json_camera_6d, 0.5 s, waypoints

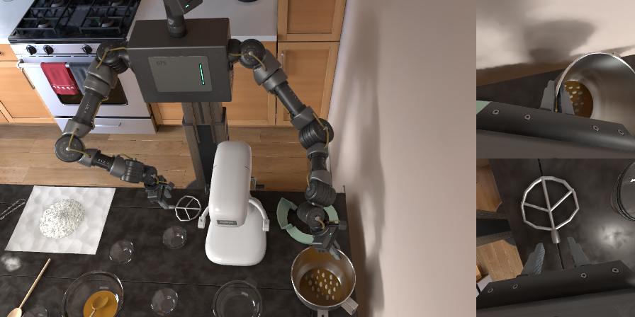R -311 187 1769, 29 61 74, -7 79 -61, 46. L 364 349 1466, 55 76 35, -51 64 -57, 7. Base. Camera 1547, -6 -62 -78
{"right": {"position": [-0.311, 0.187, 1.769], "rotation": [0.955, -0.126, -0.267, -0.068, 0.786, -0.615], "gripper": 0.046}, "left": {"position": [0.364, 0.349, 1.466], "rotation": [0.660, -0.133, -0.740, -0.514, 0.638, -0.573], "gripper": 0.007}, "base": [0.000, 0.000, 0.000]}

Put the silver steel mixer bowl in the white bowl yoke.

{"right": {"position": [-0.312, 0.186, 1.770], "rotation": [0.955, -0.127, -0.268, -0.068, 0.785, -0.616], "gripper": 0.046}, "left": {"position": [0.299, 0.330, 1.382], "rotation": [0.457, 0.100, -0.884, -0.854, 0.325, -0.405], "gripper": 0.000}, "base": [0.000, 0.000, 0.000]}
